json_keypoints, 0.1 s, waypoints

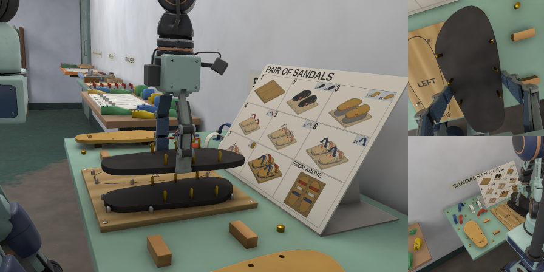R 339 -206 93, 0 -1 -100, -1 -100 1, 105. Base. Camera 122 -788 283, 42 88 -23, 91 -42 5
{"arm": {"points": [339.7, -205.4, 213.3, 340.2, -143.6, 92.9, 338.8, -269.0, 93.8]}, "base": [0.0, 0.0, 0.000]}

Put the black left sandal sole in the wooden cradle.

{"arm": {"points": [340.6, -130.4, 220.8, 340.6, -70.5, 100.8, 340.6, -190.3, 100.8]}, "base": [0.3, 0.3, 0.000]}
